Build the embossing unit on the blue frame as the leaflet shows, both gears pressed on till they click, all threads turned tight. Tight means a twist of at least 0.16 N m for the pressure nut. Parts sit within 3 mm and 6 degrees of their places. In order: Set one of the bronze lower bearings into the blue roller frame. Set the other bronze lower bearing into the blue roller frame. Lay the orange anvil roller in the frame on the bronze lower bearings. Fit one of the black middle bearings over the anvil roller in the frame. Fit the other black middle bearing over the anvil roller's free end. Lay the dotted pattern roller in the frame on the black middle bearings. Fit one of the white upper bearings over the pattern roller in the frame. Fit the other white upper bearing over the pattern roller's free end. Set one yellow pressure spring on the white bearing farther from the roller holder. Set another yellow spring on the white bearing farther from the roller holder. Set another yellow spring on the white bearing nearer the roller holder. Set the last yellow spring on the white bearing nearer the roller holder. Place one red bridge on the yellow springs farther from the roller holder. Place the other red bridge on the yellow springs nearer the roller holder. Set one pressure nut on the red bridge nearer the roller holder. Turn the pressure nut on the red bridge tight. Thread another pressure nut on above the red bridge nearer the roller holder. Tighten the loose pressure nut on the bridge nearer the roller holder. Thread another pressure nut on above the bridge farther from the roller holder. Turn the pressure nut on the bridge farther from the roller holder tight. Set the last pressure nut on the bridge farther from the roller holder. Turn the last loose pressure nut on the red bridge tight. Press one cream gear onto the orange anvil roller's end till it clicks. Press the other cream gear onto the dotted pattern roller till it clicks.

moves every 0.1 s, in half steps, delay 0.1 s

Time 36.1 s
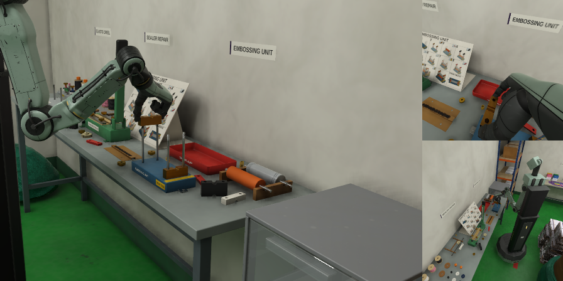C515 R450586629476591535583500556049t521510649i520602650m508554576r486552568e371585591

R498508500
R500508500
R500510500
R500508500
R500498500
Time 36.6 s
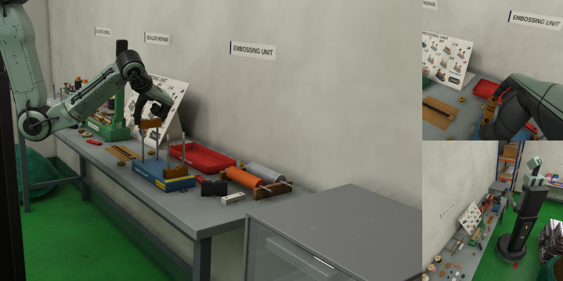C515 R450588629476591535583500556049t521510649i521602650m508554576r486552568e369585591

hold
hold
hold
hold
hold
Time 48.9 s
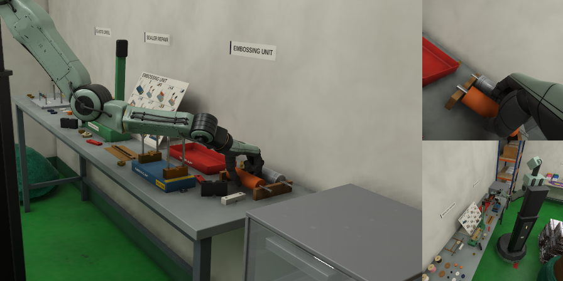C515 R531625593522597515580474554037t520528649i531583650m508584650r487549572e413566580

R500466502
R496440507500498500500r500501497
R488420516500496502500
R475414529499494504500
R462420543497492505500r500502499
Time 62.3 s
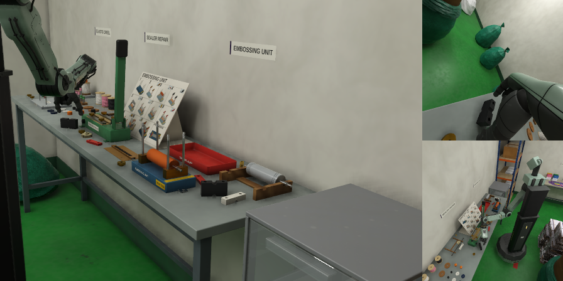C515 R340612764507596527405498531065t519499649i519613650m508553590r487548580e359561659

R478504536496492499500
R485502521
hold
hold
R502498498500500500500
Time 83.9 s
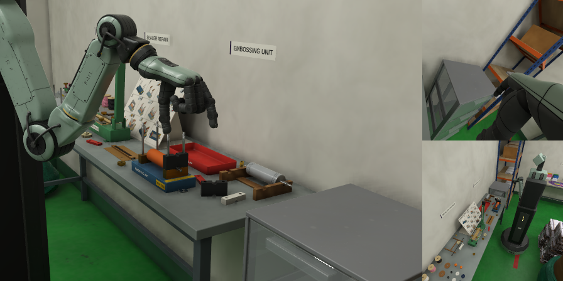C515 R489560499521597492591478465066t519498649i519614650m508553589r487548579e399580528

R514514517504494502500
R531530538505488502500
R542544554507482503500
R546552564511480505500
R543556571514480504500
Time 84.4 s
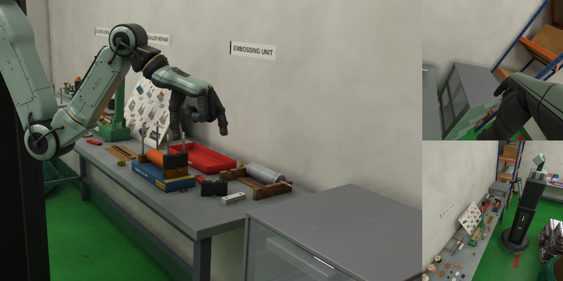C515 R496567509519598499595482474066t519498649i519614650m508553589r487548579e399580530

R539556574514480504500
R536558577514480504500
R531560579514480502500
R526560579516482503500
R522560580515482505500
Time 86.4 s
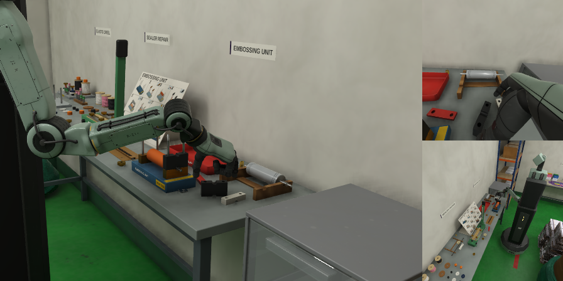C515 R506616573495591542599500512066t519498649i519614650m508553589r487548579e395582541

R498534514
R498530514
R497524512
R498514505
R500504500501500498500
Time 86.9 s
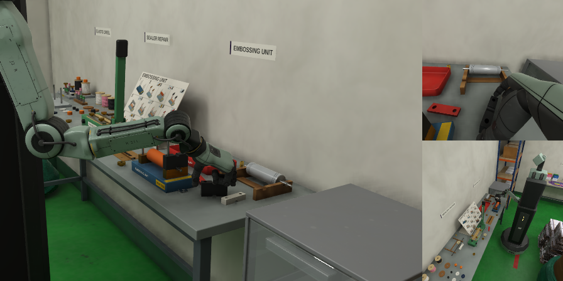C515 R505624577495591542599500512066t519498649i519614650m508553589r487548579e394582542

hold
R500498500t500501500i500498500
Rt500505500i500495500
Ri500495500
R500500500t500504500i500495500
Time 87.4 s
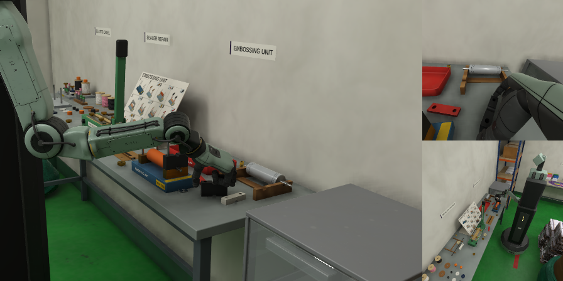C515 R506624577495591542599500512061t519501649i519610650m508553589r487548579e393582542

Rt500504500i500495500
Rt500504500i500495500
Rt500504500i500495500
Rt500504500i500495500
Rt500504500i500499500
Rt501514500i502486500m500500499r500500499
Rt501529498i503470497m500500496r500500497
Rt503541493i505458492r500500496
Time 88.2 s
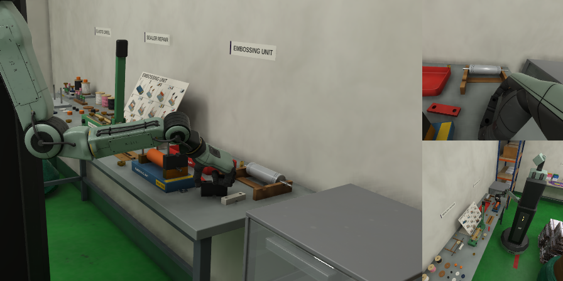C515 R506624577495591542599500512051t519508649i519603650m508553589r487548579e393582542

Rm500500496
Rt503543492i505458491m500500496r500500497
Rm500500496r500500497
Rm500500496r500500497
Rm500500496r500501497
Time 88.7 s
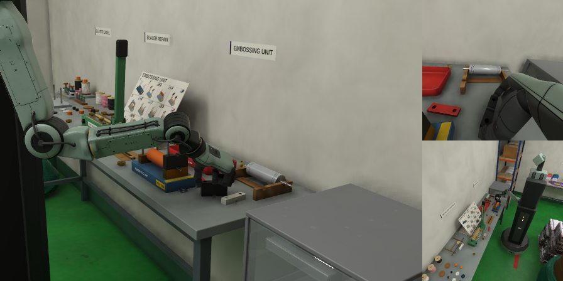C515 R506624577495591542599500512048t520510649i521602650m508553582r487549574e393582542

R500496500r500501497
R500476500m500500497r500501497
R501452503
R502432514500496500500t504542492m500501498r500501498
R500420530501492498500
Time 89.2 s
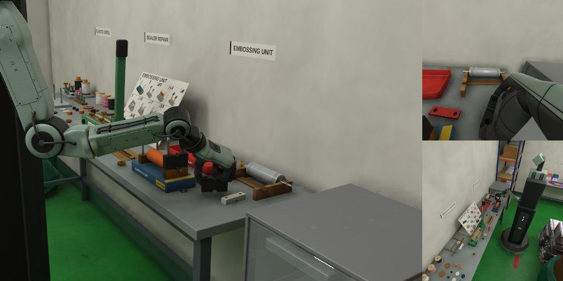C515 R506619577495591542599499512048t519510649i521602650m508553577r487550569e394582542

R500418550501490498500
R497420566501488498500r500501499
R492424573502486496500
R487428575502484496500
R478430575502484496500
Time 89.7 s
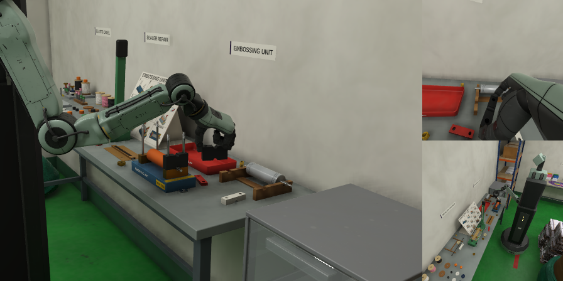C515 R505597592494591542598497522049t519510649i521602650m508554576r487551568e401580546

R469432576502484496500
R455442572503486499500
R444452567503486499500
R428468558502484501500
R416480552500484504500
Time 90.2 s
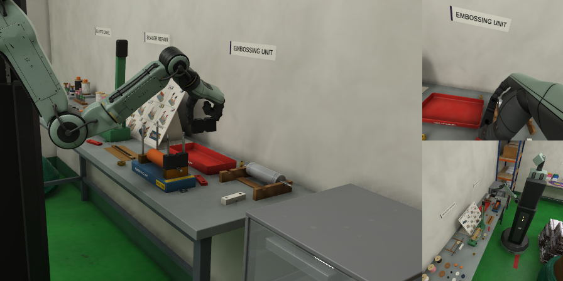C515 R494580612490591541593494535049t520510649i521602650m508554576r487551567e404578552

R409484547500484504500
R404486543498484504500
R402486538498484505500t505542492
R401488531498484505500
R411492524500486504500
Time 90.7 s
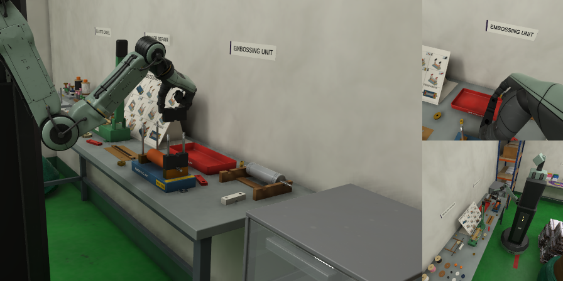C515 R469575625482591538587497549049t520510649i521601650m508554576r487551567e395581555

R422500518500488504500
R447510511498492504500
R472518505
hold
R500504500502498501500
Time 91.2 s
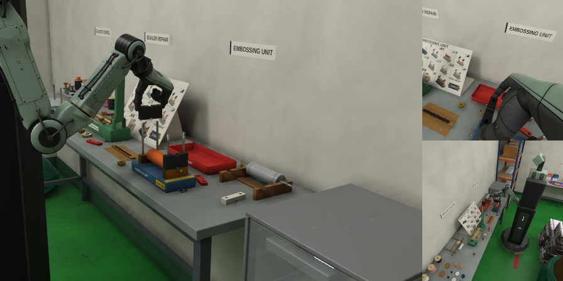C515 R450576629477591535583499556049t521510649i521601650m508554576r487551567e387583554

hold
hold
hold
R500504500
R500508500
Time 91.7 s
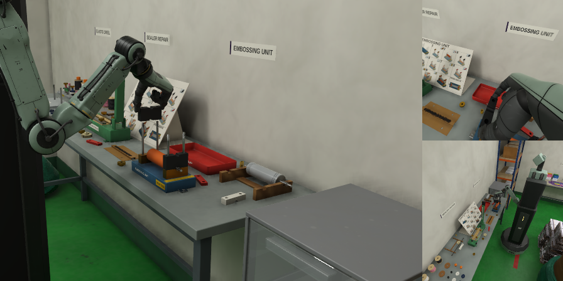C515 R450577629477590536583499556049t521510649i521601650m508554576r487551567e386583553

R500510500
R500510500
R500512500
R501514498
R500498500
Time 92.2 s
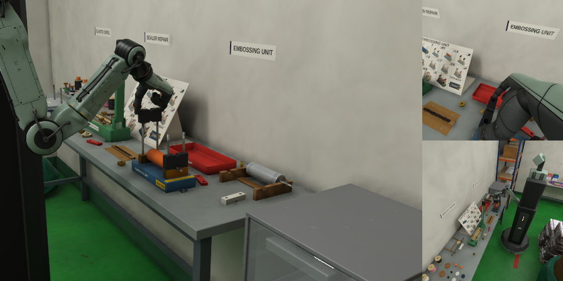C515 R450579629477590536582498557049t523510649i521601650m508554576r487551567e385584553

R500498500
hold
hold
hold
hold
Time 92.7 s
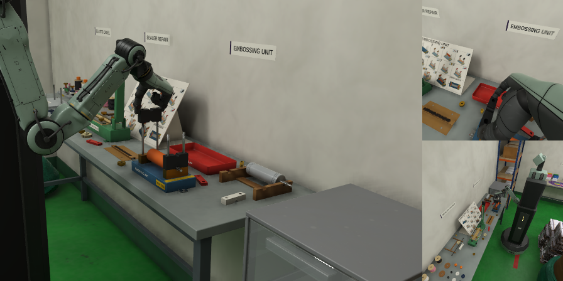C515 R450579629477590536582499557049t522509649i521601650m508554576r487551567e385584553

hold
R501500498498500499500
R499502497496498498500t501542492
R499506497
R501510498
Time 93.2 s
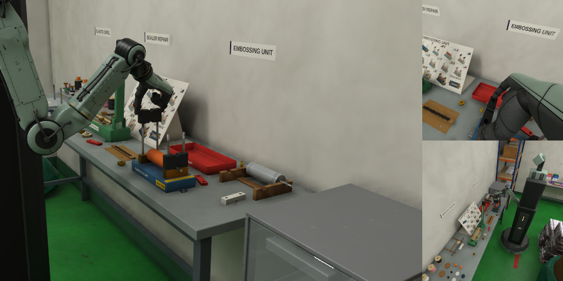C515 R450579629477591534582499557049t522510649i521601650m508554576r487551567e385584553

R500512500
R500510500
R500510500
R500510500
R498510499
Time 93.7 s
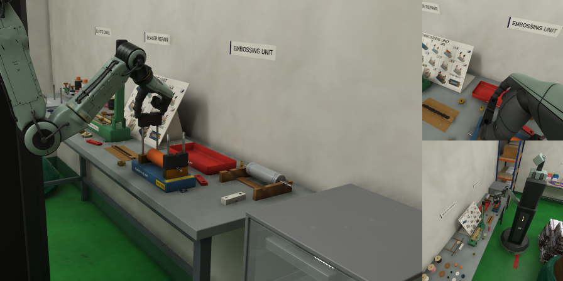C515 R451582629477591534582500557049t521509649i521601650m508554576r487551567e384584552

R500510500
R500510500
R499512497
hold
R500502500
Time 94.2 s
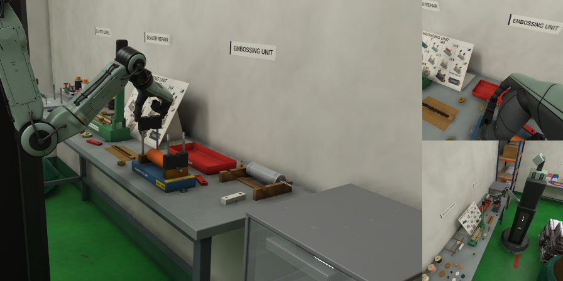C515 R451585629477591534582499557049t521510649i521601650m508554576r487551567e382584551

hold
hold
R498502499
R500522500
R500544500
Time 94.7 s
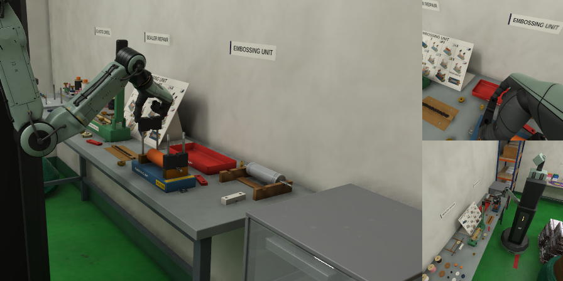C515 R451586629477591534582499557049t521509649i521601650m508554576r487551567e382584551

R498558499
R499566497
R499564497501502498500
R499554497
R499536497
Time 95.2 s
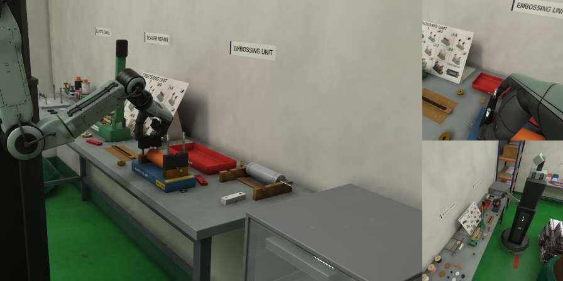C515 R451603629477591534582499557049t521510649i521601650m508554576r487551567e375586546

R500522500t501532496i502468495
R500510500t500511500i500489500
Rt500499500i501500500
Ri500501500
hold
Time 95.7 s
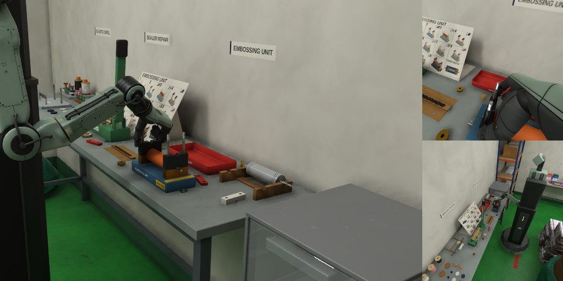C515 R451607629478591534582499557052t521508649i521603650m508554576r487551567e373586545

Rt500499500i500500501
Rt500498500i500502500
Rt499493500i500506500m500499504r500499503
Rt499492499i500510499m500499508r500497507
Rt499493500i499509500m500498509r500497508
Rt499497500i499504500m500500507r500498507
Ri499500500m500500505r500500505
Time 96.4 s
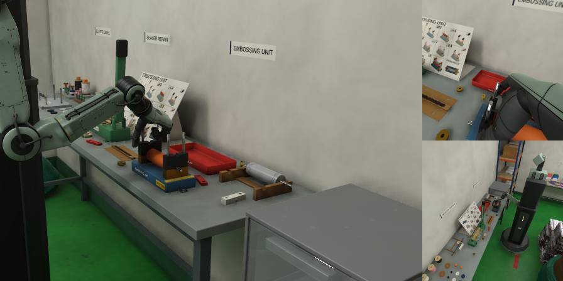C515 R451607629478591534582499557066t520498649i520615650m508552585r487548575e373586545

Rm500501504r500500504
Ri500499500
hold
hold
R507478490
R513452481
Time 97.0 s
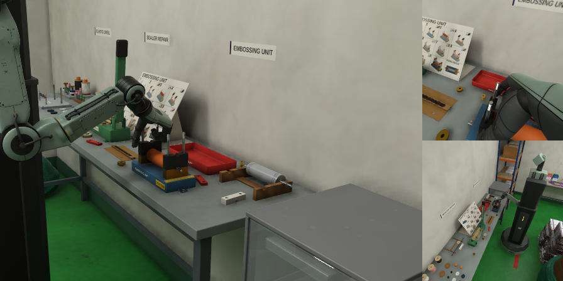C515 R451607629478591534582499557066t519498649i519613650m508553589r487548580e373586545

R515436476
R518430473
R518434473
R514446478
R507470488
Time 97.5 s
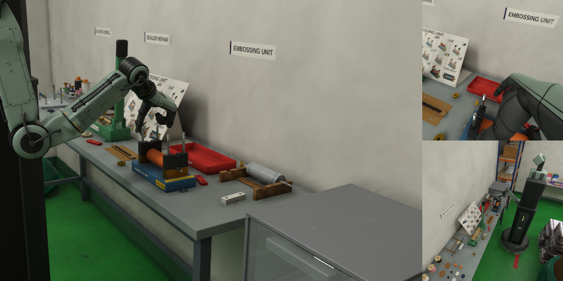C515 R455590622478591535583498556066t519498649i519613650m508553589r487548580e380585548

R502492496
hold
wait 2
Rt500499500i502502500m499500505
Rt500496500i505506500m498505526
Rt500492499i507510499m498532551
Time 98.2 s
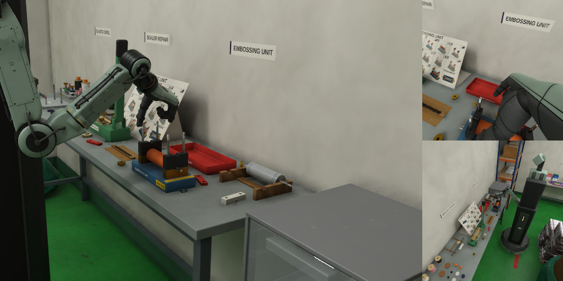C515 R456587621478591534582499557066t519498649i520614650m508553590r487548580e382585549

Rt500490499i508509499m501560552
Ri504504500m502564532
Ri504502500m501538509
Rm501519500
Ri502501500
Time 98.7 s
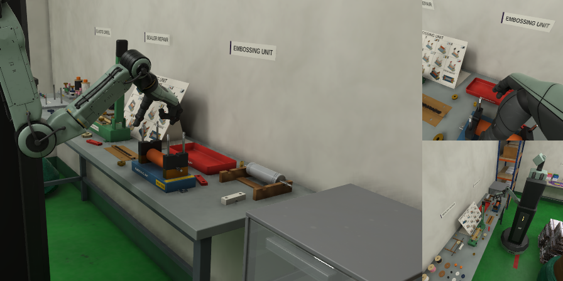C515 R456587621478591534582499557115t519487647i529625649m508618650r487548580e382585549

hold
R506502501t500507502i500498501m500497500
R531510505498500499500t500510501i500495500m500492500
R558518508497502497500t500512501i500492500m500489500
R581526510495502496500t500511500i500491500m500489500
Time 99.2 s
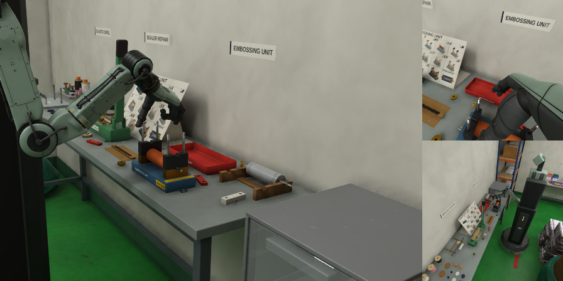C515 R459588621478591534582499557110t519493649i531622650m508621650r487548580e384584550

R594530509494502493500t500510500i500491500m500489500
R602530508492504492500t500510500i500490500m500489500
R603530504492504492500t500511500i500489500m500489500
R603530500491502490500t500511500i500489500m500489500
R603530495491502490500i500489500m500495500
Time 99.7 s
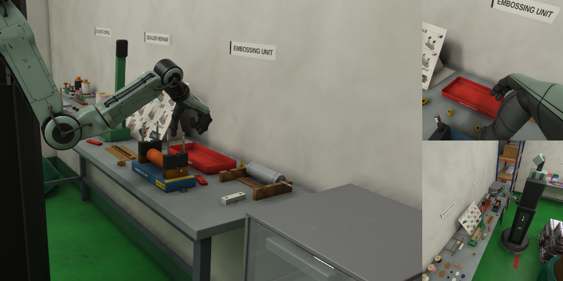C515 R485596623483594529583498555076t519509649i530606650m508603650r487548580e400579555

R602528493491504491500t500502500i500495500m500495500
R604526487489504491500t500497500i501500500m500499500
R603524484489502491500t501508499i500496500m500494499r500501499
R601522479487500490500t500500499i500498500m500499500r500501500
R600522472487500490500t500502500m500498500
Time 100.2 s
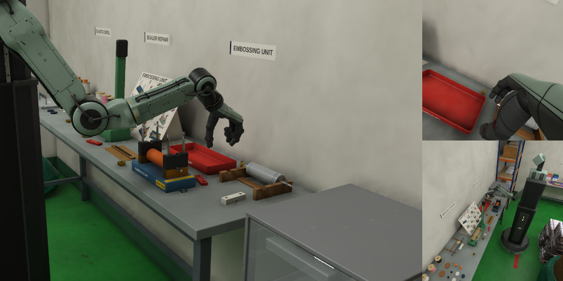C515 R513604621489597520584498555062t520516649i531597650m508595650r487548579e418570560

R598520467487500490500m500502500r500500501
R594516461485500489500m500501500
R588514458483500488500
R575510459484498491500
R556506463488498493500
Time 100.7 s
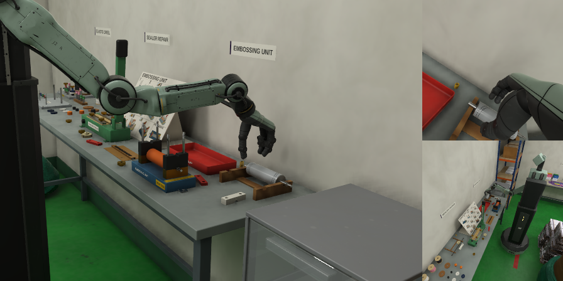C515 R540609611497600506583499556058t520518649i531595650m508595650r487549580e437554562

R531502479493500495500
hold
hold
hold
R500514500
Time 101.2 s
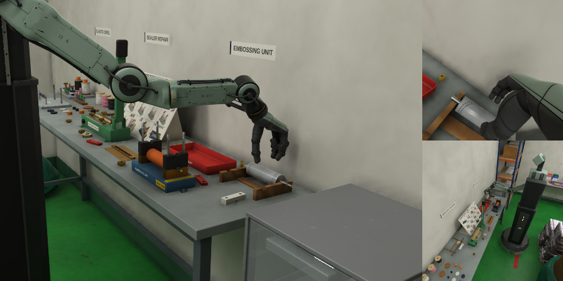C515 R548610605500600500583500556058t520518649i531595650m508595650r487549580e443547562

R500530500
R500538500498498499500
R500538500
R500536500501500498500
R500534500
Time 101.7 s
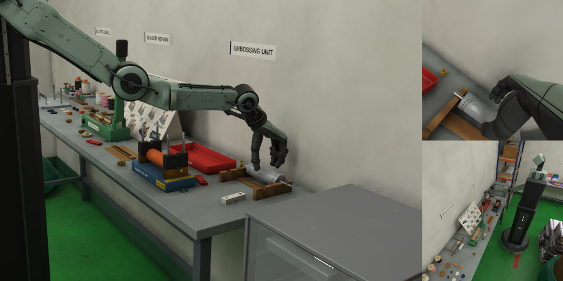C515 R548618605500600499582501557058t520518649i531595650m508595650r487549580e444546562

R501530498
R501524498
hold
R499502502
hold
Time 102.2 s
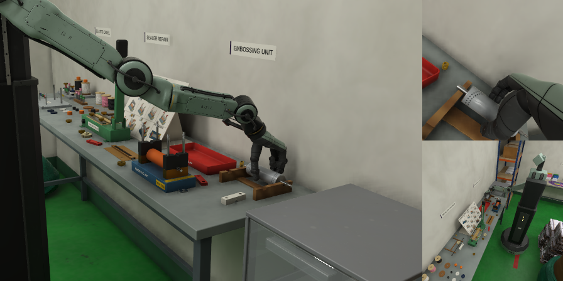C515 R548625605500600500582500557058t520518649i531595650m508595650r487549580e446543562

R498500499t500502500i500498500m500499500
Rt500505500i500495500m500495500
Ri500495500
Rt500505500i500495500m500495500
Rt500504500i500495500m500495500
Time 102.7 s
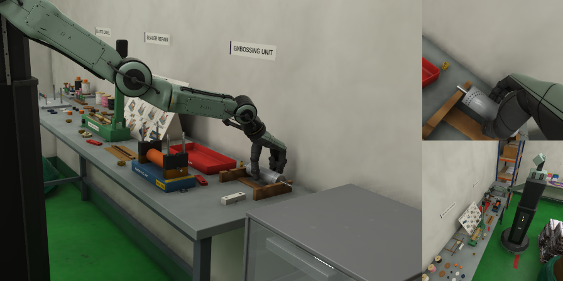C515 R548625605501600500582500557051t520521649i531591650m508591650r487549580e446543562

Rt500504500i500494500m500495500
Rt500504500i500495500m500495500
Rt499500500i500494500m500495500
Rt500501500i500499500m499500500
R500500500t501516497i499493498m500494498r500500498
Rt503531491i498486496m500488495r500500496
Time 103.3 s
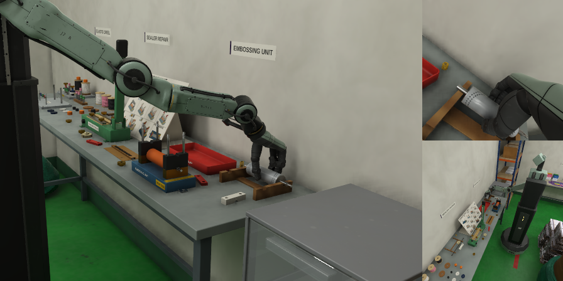C515 R548625605501600500582500557041t520524649i531584651m508585650r487549580e446543562

Rt504541486i498480494m500482493
Rr500500496
Rt504539486i498479494m499481493r500500497
Rr500500497
Rr500500497
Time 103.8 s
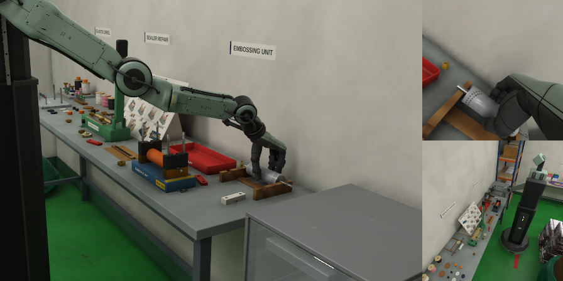C515 R548626605500600500582500557037t520528649i531583650m509584649r487549574e446543562

hold
R502494501r500501497
R501476503
R500454504r500501497
R494430513501498498500
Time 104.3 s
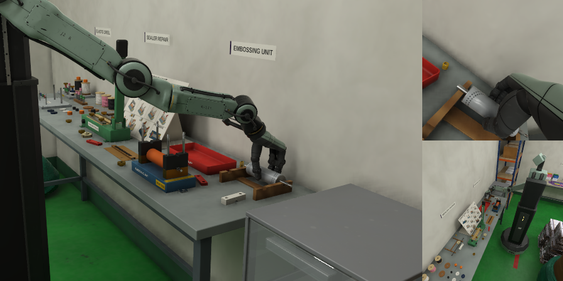C515 R548625605500600500582500557037t520528649i531583650m509584649r487550570e446544562

R487410520502496496500r500501498
R474412534501496494500
R464422547501496492500
R452432553503494493500
R443430554503492493500
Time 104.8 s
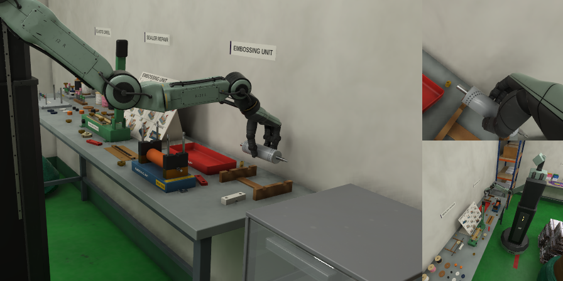C515 R543606613505600501581496559037t520528649i531583650m509584649r487551568e437554564

R434428550501494492500
R426426544504494491500
R420426537504494491500
R416428531503496493500
R414430527505496493500
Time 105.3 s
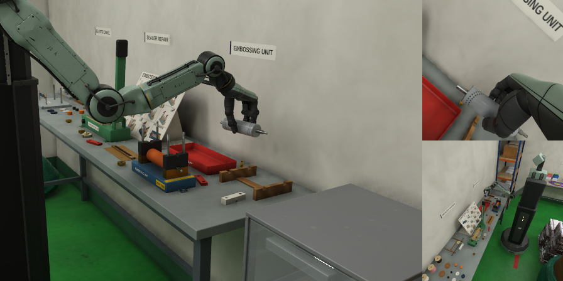C515 R525588626513599504576487563037t520528649i531583650m509584649r487551568e424564567

R412434520505496493500
R408434514505498493500
R405436506505498493500
R404442499506498496500
R407454492505498498500
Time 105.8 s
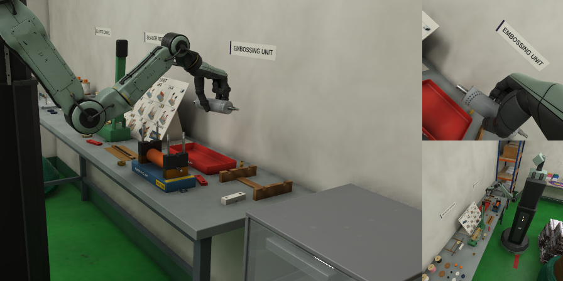C515 R501572631521597509573478564037t520527649i531583650m509583649r487551568e410573567

R414474482501500503500
R422504468496504509500
R429530458493508516500
R432546450491510520500
R433552449490510522500
